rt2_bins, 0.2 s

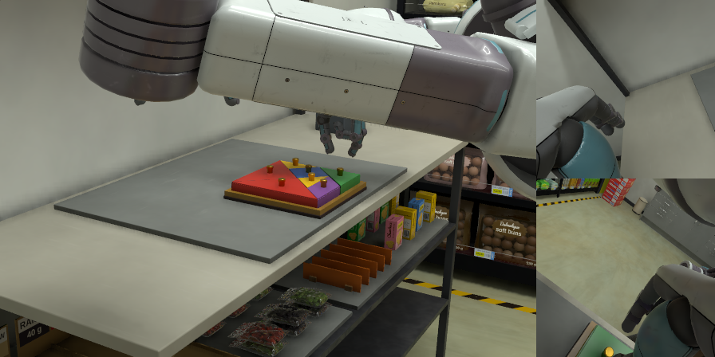R 382 -575 119, 0 0 -100, -96 27 1, 17, tips 21 32 153, 23 84 155, 9 54 93. L 597 -63 325, -1 0 -100, -100 0 1, 119, tips 22 14 152, 30 -130 154, 6 -130 154. Camera 280 1070 549, 15 -94 -30, -99 -17 2

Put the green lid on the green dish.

0 128 128 128 128 128 128 219 128 128 128 128 128 128 128 128 128 128 128 128 128 128 128 0 128 128 128 128 128 128 128 128 128
